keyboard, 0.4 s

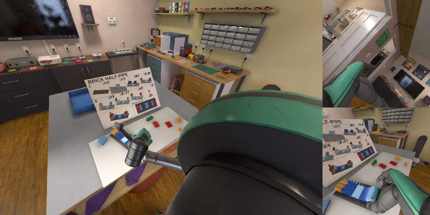R -111 478 350, -49 80 34, 57 1 82, 40, tips 16 9 125, 15 84 126, 6 44 72, -10 40 62, -22 39 55. L -484 128 -273, -31 2 95, 93 22 30, 96, tips 15 12 123, 21 -106 124, 4 -106 125, -13 -107 122, -28 -104 102. Base. Head -51 36. Camera 554, 2 62 79, 100 -4 0

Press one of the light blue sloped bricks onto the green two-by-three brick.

R> x12 thumb -1 10 0 index 0 -10 0 ring 0 0 3 little 0 0 3
